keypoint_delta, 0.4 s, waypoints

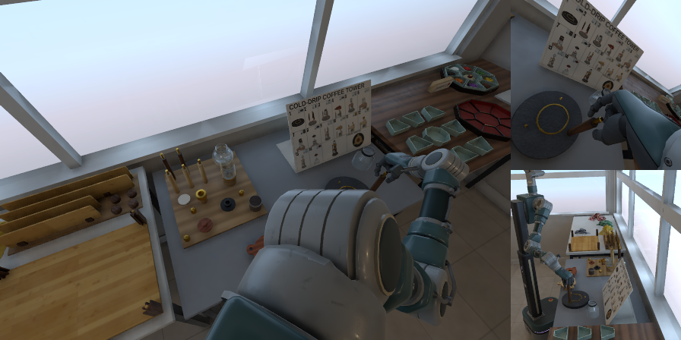R 442 637 451, -1 100 2, -11 -2 99, 6, tips 2 33 124, 28 62 125, 6 45 69, -10 42 62, -21 41 56. Base. Head -61 53. Camera 804, 0 80 60, 100 0 0

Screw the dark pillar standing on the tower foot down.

R500500500499500506501500494t515514499i494485496m500500500r500500500l500500500 B500500500 E501500
